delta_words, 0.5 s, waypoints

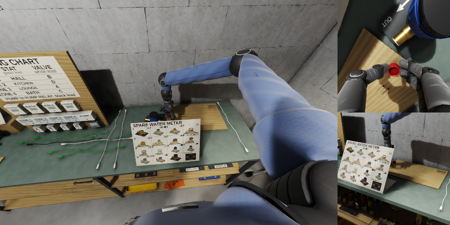R 6 771 691, 9 99 4, -61 2 79, 24, tips 0 -24 176, 15 21 177, -15 24 179. Base. Head -16 46. Camera 825, 0 72 69, 100 0 0

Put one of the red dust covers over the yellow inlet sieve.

R right 3 up 1 away 1 tipnear 2 cw 1 tipleft 7 close 15t500503499i500500500m500495499 B500500499 E501500
